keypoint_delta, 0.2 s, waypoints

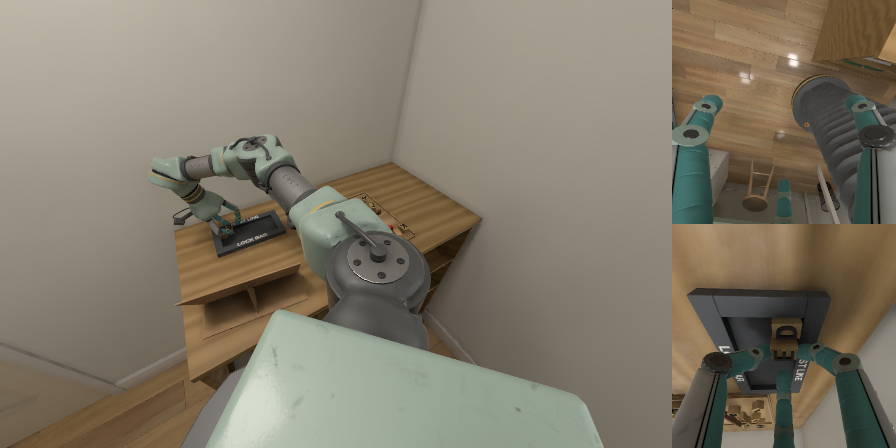R -351 519 547, 28 94 21, -6 -20 98, 30, tips 0 -24 147, 21 12 147, -18 11 146. L -426 325 -130, 0 100 0, 27 0 96, 142, tips 0 82 147, 71 -41 147, -71 -41 147. Base. Head -74 43. Camera 1413, 0 68 73, 100 0 0

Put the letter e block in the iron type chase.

R498511491492498527494500498t500504499i496495498m499500501 L500500499500500501500501501 B500500500
